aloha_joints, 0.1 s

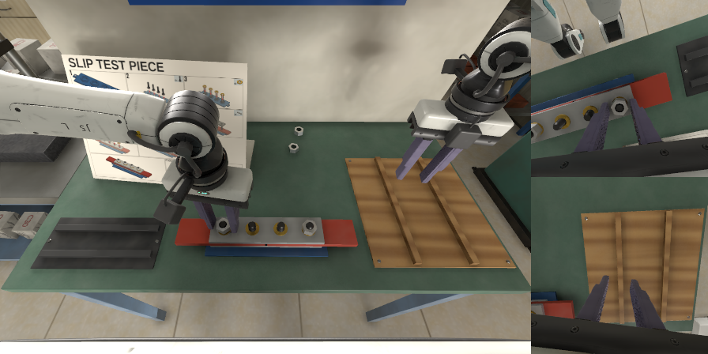R joints 99 61 -102 103 -86 86 -128, 453 -321 914, 0 0 -100, -19 -98 0, 40. L joints 94 30 -102 119 -92 79 78, 356 87 872, 0 0 -100, 17 99 0, 38. Torso joints 347. Base. Head 0 53. Camera 144 0 1308, 61 0 -80, 0 -100 0
[1.642, 0.531, -1.786, 2.074, -1.604, 1.384, 1.369, 0.30, 1.735, 1.068, -1.776, 1.797, -1.506, 1.495, -2.234, 0.31, 0.347, 0.000, 0.000, 0.000, -0.001, 0.919]

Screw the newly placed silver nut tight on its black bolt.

[1.628, 0.532, -1.779, 2.076, -1.616, 1.391, 1.886, 0.30, 1.731, 1.068, -1.778, 1.797, -1.509, 1.490, -2.234, 0.31, 0.349, 0.000, 0.000, 0.000, -0.001, 0.919]
